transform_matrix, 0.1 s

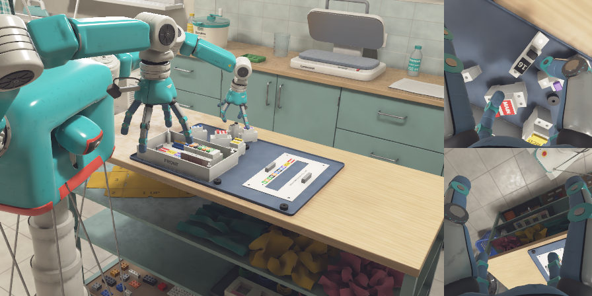R 392 -149 367, 0 0 -100, 0 100 0, 126, tips 0 -73 123, 72 0 123, 0 72 123, -72 0 123. L 360 713 98, -16 12 -98, 61 79 0, 57, tips 0 35 123, 92 0 112, 0 -35 123, -94 0 110. Base. Camera 751 -1025 756, -22 89 -40, 97 25 4
right matrix: -1.000 -0.001 -0.001 0.392 -0.001 1.000 0.000 -0.149 0.001 0.000 -1.000 0.367; gripper: 0.126; thumb: 0.000 -0.073 0.123; index: 0.072 0.000 0.123; middle: 0.000 0.072 0.123; ring: -0.072 0.000 0.123
left matrix: -0.774 0.612 -0.163 0.360 0.600 0.791 0.122 0.713 0.204 -0.004 -0.979 0.098; gripper: 0.057; thumb: 0.000 0.035 0.123; index: 0.092 0.000 0.112; middle: 0.000 -0.035 0.123; ring: -0.094 0.000 0.110
base: 0.000 0.000 0.000

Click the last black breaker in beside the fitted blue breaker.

right matrix: -1.000 -0.001 -0.001 0.392 -0.001 1.000 0.000 -0.150 0.001 0.000 -1.000 0.367
left matrix: -0.857 0.484 -0.176 0.366 0.473 0.875 0.102 0.728 0.204 0.004 -0.979 0.099; index: 0.096 0.000 0.109; ring: -0.097 0.000 0.107
